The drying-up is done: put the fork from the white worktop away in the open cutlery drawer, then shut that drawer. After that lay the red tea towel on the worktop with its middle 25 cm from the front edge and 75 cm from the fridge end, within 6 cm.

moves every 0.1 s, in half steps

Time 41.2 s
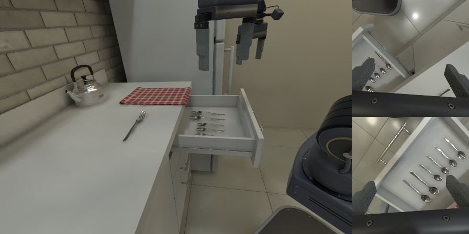C529 R567538420500600500417500444110e643476404 L522520339500600500417500444110e575473283

R503498500 L503498500500500500460
L492508506501504501460
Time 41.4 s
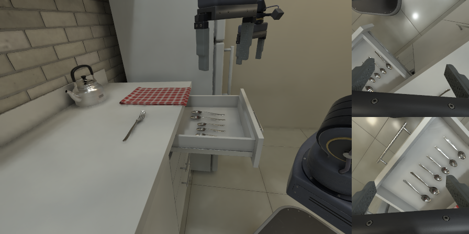C529 R567537420500600500417500444110e643476404 L522520340500600500417500444110e575473283

L473520518503510500460
L452534529504516501460
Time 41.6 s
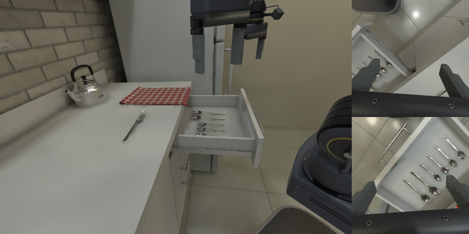C529 R567537420500600500417500444110e643476404 L518523342500600501414501449086e573472285

L438544538504520501460
L433548541506522503500
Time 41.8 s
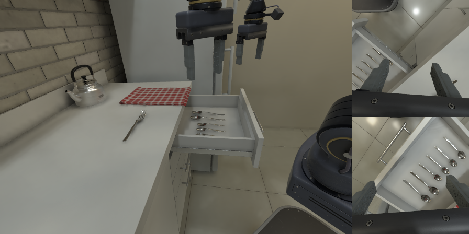C529 R567537420500600500417500444110e643476404 L510528347500600503410502456058e568472289

L428550543506522503500
L427550542506522503500
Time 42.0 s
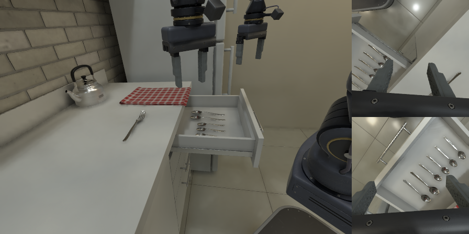C529 R567537420500600500417500444110e643476404 L502534351500600505407502463053e563471296

L428550543506522503500
L428550543507524504500
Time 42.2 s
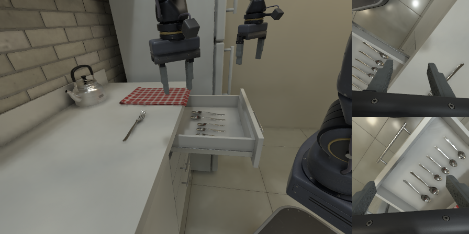C529 R567537420500600500417500444110e643476404 L494540356500600507404502472053e556472302

L431548543507524504500
L428550543506524503500
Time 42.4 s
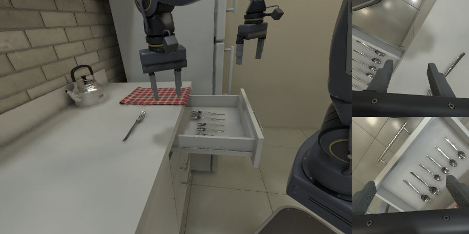C529 R567537420500600500417500444110e643476404 L486545361500600510402502481053e550473308

L428548543506522503500
L428550543506522503500
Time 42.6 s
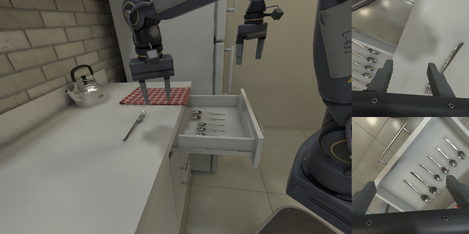C529 R567537420500600500417500444110e643476404 L477551366500599511401502489053e543476315

L430550544507522504500
L433552541507520504500
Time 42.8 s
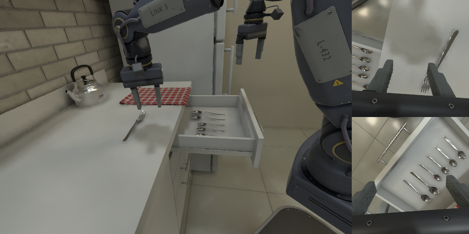C529 R567537420500600500417500444110e643476404 L470557371501599514400501498053e536481320

L434556540506520503500
L439560537504516501500
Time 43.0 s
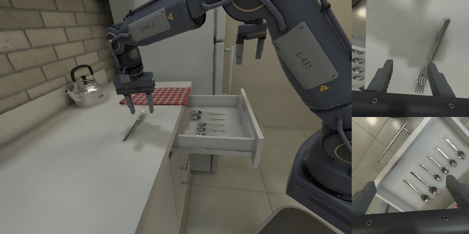C529 R567537420500600500417500444110e643476404 L462563375502599515400501505053e529486325

L444564535504514501500
L455556529504510501500
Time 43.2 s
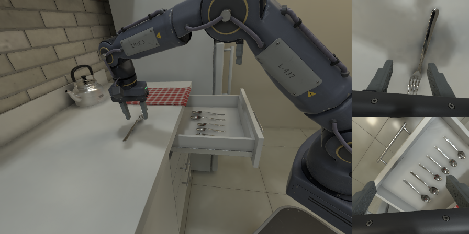C529 R567537420500600500417500444110e643476404 L456571378502599516400501510053e522494330

L468542520503506503500
L482524511
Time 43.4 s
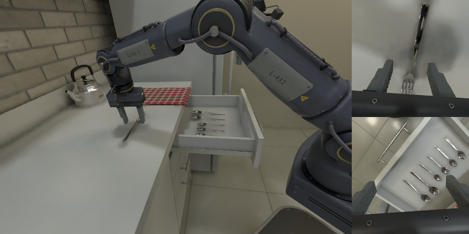C529 R567537420500600500417500444110e644476404 L453575380502599517401500512053e519498332

L496508504
hold
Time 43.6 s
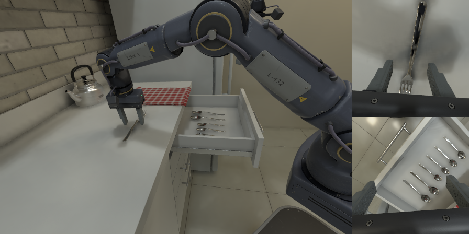C529 R567537420500600500417500444110e644476404 L452576381502598517401500512053e518500333

L503496500500500500500
hold
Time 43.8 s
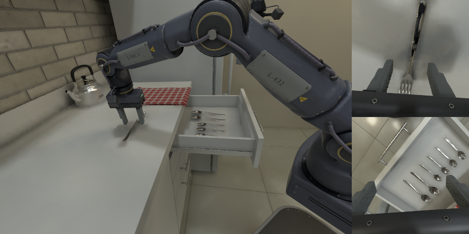C529 R567537420500600500417500444110e644476404 L452576381502598517401500512053e518500333

hold
L503500500
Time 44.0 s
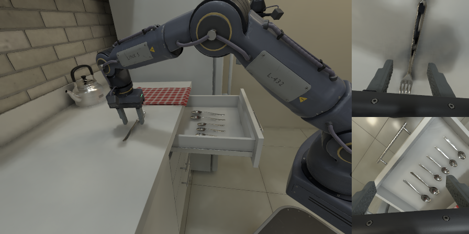C529 R567537420500600500417500444110e644476404 L452576381502598517401500512053e518500333

L503504500
L501508499
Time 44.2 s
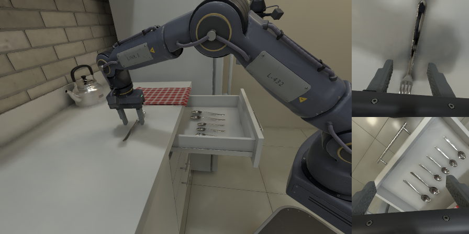C529 R567537420500600500417500444110e643476404 L452577381502598517401500512053e518500333

L500510500
L500510500
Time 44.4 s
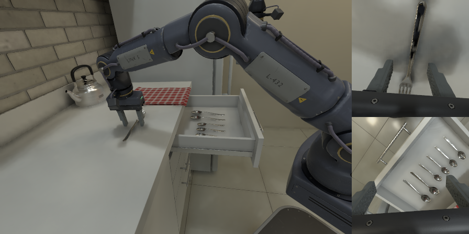C529 R567537420500600500417500444110e643476404 L452578381502598517401500512053e517501333

L503508500
L503508500
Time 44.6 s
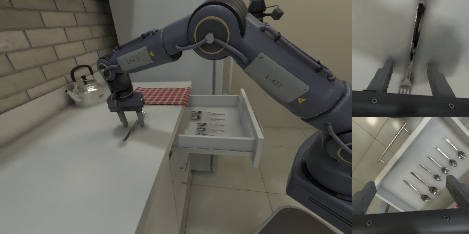C529 R567537420500600500417500444110e643476404 L452579381502598517401500512053e517501333

L503508500
L501510499
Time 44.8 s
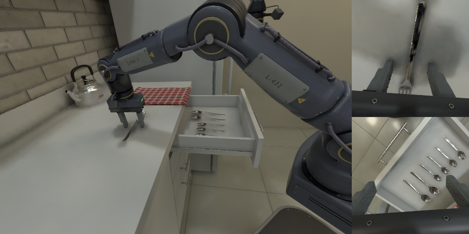C529 R567537420500600500417500444110e643476404 L452580381502598517401500512053e517501333

L503498500
hold
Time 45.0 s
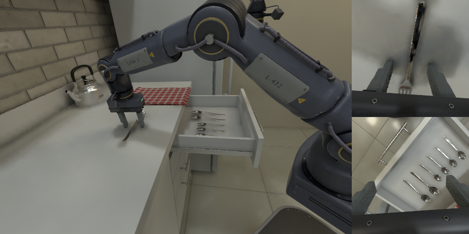C529 R567538420500600500417500444110e643476404 L452580381502599517401500512053e517501334

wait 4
L503498497500500500460
L503498497500500500460
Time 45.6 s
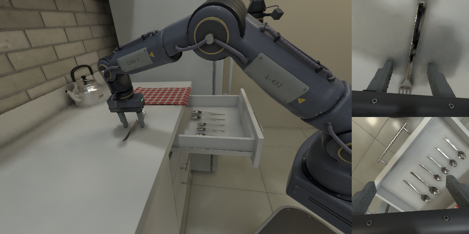C529 R567537420500600500417500444110e643476404 L452580381502598517401500512053e517501333

L501498499500500500460
L503498500
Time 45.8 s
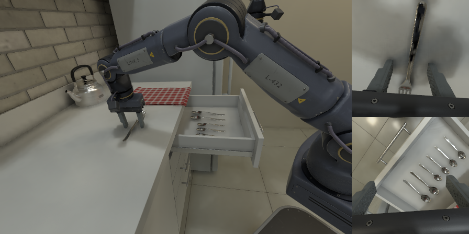C529 R567537420500600500417500444110e643476404 L452580381502598517401500512047e517501333

hold
L503498500500500500461
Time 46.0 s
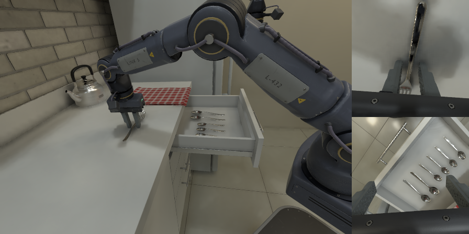C529 R567537420500600500417500444110e643476404 L452580381502599517401500512018e517501333

hold
hold
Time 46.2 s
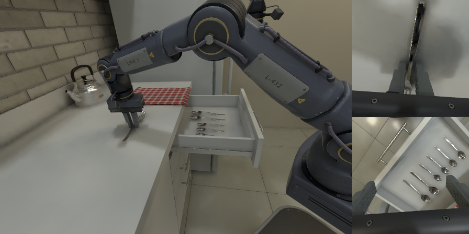C529 R567537420500600500417500444110e643476404 L452580381502599517401500512013e517501334

hold
hold
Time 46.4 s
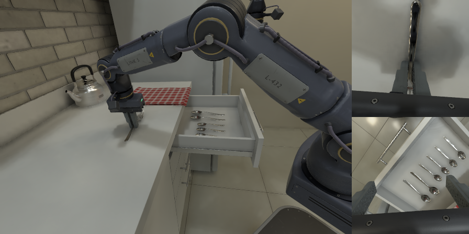C529 R567537420500600500417500444110e643476404 L452580381502599517401500512007e517501334

hold
hold
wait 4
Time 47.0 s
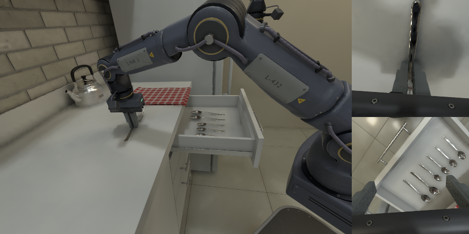C529 R567537420500600500417500444110e643476404 L452580381502599517401500512007e517501334

L506496500
L507496498
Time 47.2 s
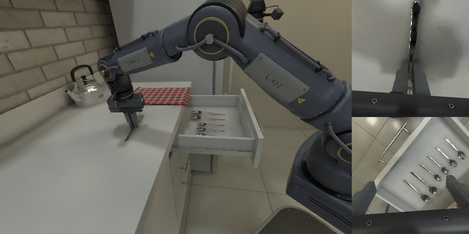C529 R567537420500600500417500444110e643476404 L452579381502599517401500512007e517501333

hold
hold
R504500501500500500460 L503494500
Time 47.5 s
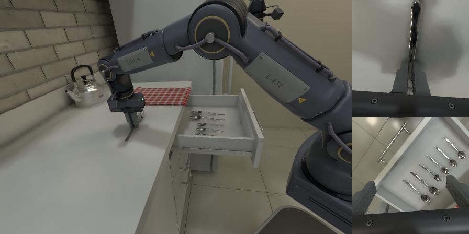C529 R567537420500600500417500444110e644476404 L452579381502599517401500512007e517501333

R513508509502496504460 L509476502
R525518520506492508460 L516454506500498500500
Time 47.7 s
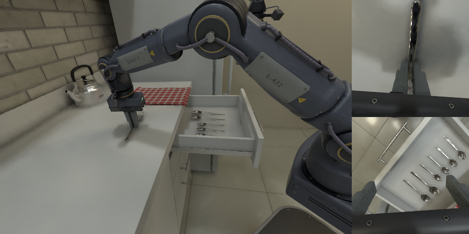C529 R567538421499600500418500443110e645476404 L452578381502598517401500512007e518500333

R537524528509488511500 L538442524501490501500
R541530535508486512460 L556442543501480501500
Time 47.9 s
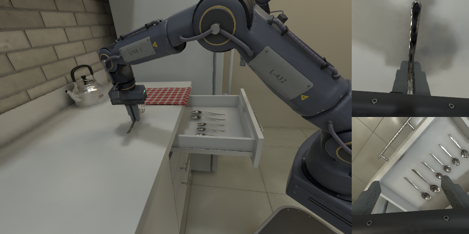C529 R571541424495600504420498440088e650475404 L456572383501598518400500508007e521496333

R543532539509486514463 L571464559500472500500
R546536542509484514500 L578486571500466500500
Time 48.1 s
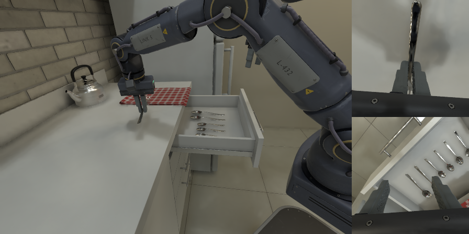C529 R575545429490599506424496435059e656474405 L463567390499598518400500498007e526491334

R546536539509484514500 L578496574500464500500
R544536540511484515500 L578496574501464501500
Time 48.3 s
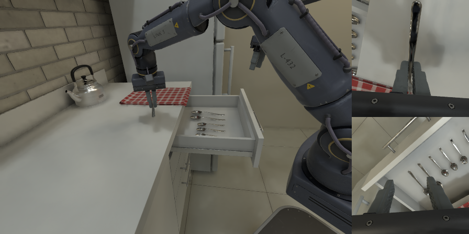C529 R580549433484598508428495431051e662473405 L472567398497598517401500484007e530489337

R544536540511484515500 L580496576501464501500
R543536539511484515500 L580494576503464500500
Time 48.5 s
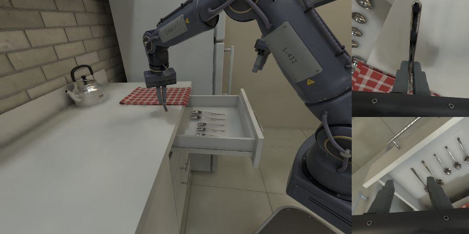C529 R585553438478597511433494426051e667473404 L480567406494598517404499471007e534486341

R541540538511484515500 L580496576503464500500
R537544537509484514500 L581496574500464500500
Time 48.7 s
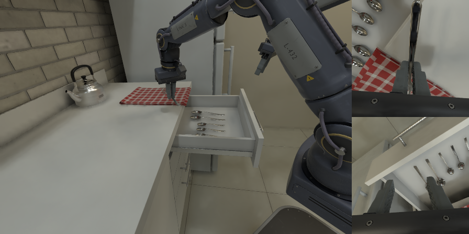C529 R589558442472595513438493422051e672473404 L489567415492598517409499458007e539485345

R533546535509484514500 L580498573500462500500
R530548533511484515500 L577496573501462501500
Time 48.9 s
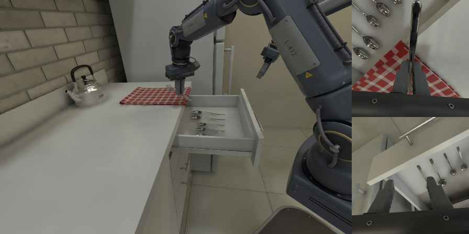C529 R592563446466593515444492418051e674473404 L497566423489598515416499446007e543485350

R527552530511486515500 L580496573501464501500
R523556529509486514500 L578496571501464501500
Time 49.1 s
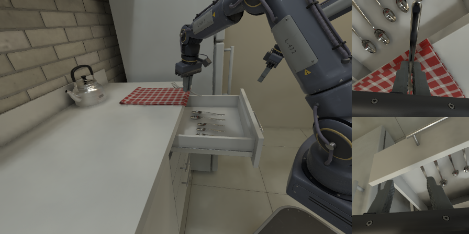C529 R595569450460590516449492414051e676474406 L506566431487598514424499435007e549485356

R517560526509484514500 L578498571503464500500
R514564523509484514500 L580498573503464500500
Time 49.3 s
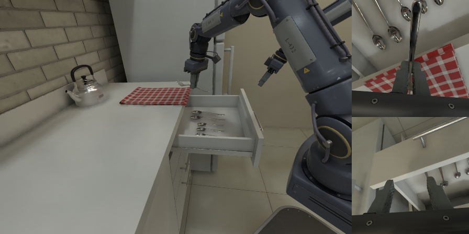C529 R598577454453587516456493411051e677478413 L516566441484598512436500423007e556488366

R508564521509486514500 L580496573501462501500
R504564520509486514500 L580496573501462501500
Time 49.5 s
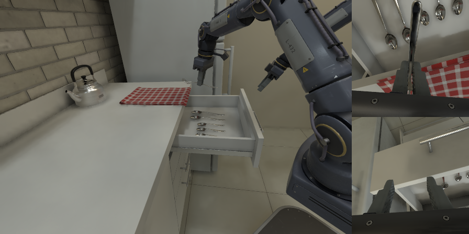C529 R598583455449584516460493409051e678480417 L523566448483598511445499416007e560490369

R499564516508486512500 L578500571503464500500
R496566510509488511500 L577508570501466499500
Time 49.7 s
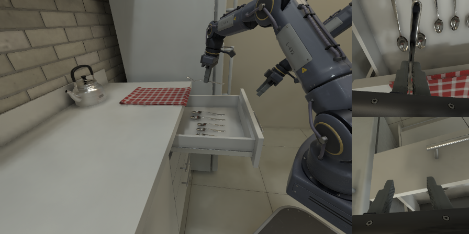C529 R598590458444581516465494407051e680486424 L532566456481598509457500410007e565495376

R490566508509488511500 L572528566500468500500
R489564506508488510500 L562552559501472501500
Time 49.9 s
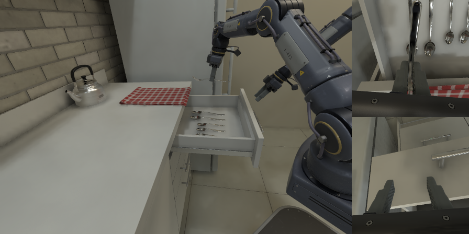C529 R597598459440578516469496405051e681493431 L540568463480598506469499405007e570503384

R489566506508490510500 L545576546503478500500
R489562506506490511500 L525592531503486500500
